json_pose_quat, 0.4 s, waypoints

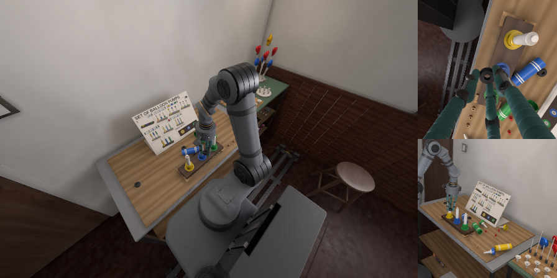R 329 -187 180, -4 7 -100, 50 87 4, 32. Base. Camera -6 116 850, 45 -44 -78, -70 -71 0
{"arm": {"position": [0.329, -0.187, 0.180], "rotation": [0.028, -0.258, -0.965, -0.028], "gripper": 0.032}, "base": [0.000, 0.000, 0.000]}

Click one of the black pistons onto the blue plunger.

{"arm": {"position": [0.381, -0.202, 0.220], "rotation": [0.002, -0.257, -0.966, -0.002], "gripper": 0.000}}
